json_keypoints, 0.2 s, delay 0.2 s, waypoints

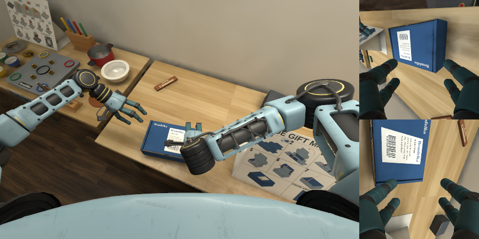R 345 -49 196, 55 -3 -83, 83 -5 56, 69, tips 18 -43 131, 19 42 131, -19 43 131, -19 -42 131. L 441 180 187, -19 -61 -77, 23 74 -64, 73, tips 19 46 131, 19 -42 131, -19 -42 131, -19 52 130. Base. Head 0 60. Camera 120 1 738, 49 0 -87, -1 -100 0
{"right": {"points": [278.1, -45.3, 296.3, 307.9, -46.3, 171.9, 381.4, -51.2, 221.1], "thumb": [18.5, -42.7, 131.1], "index": [18.6, 42.1, 131.1], "middle": [-18.6, 42.6, 131.2], "ring": [-18.6, -42.3, 131.1]}, "left": {"points": [464.1, 253.3, 279.6, 451.5, 214.3, 157.7, 430.5, 146.1, 216.8], "thumb": [18.6, 46.4, 130.9], "index": [18.6, -42.4, 131.1], "middle": [-18.6, -42.3, 131.3], "ring": [-18.6, 52.4, 129.8]}, "base": [0.0, 0.0, 0.000], "head": [-0.008, 1.055]}

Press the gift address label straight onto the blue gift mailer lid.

{"right": {"points": [270.8, -52.6, 305.7, 297.1, -54.1, 180.5, 372.4, -57.9, 228.1], "thumb": [18.5, -42.9, 131.1], "index": [18.6, 42.6, 131.1], "middle": [-18.6, 43.0, 131.2], "ring": [-18.6, -42.8, 131.1]}, "left": {"points": [466.5, 264.6, 291.4, 453.0, 224.4, 170.4, 431.7, 158.4, 228.6], "thumb": [18.6, 43.3, 131.6], "index": [18.6, -42.3, 131.1], "middle": [-18.6, -42.3, 131.2], "ring": [-18.6, 43.7, 131.6]}, "base": [0.1, -0.4, 0.000], "head": [-0.014, 1.055]}
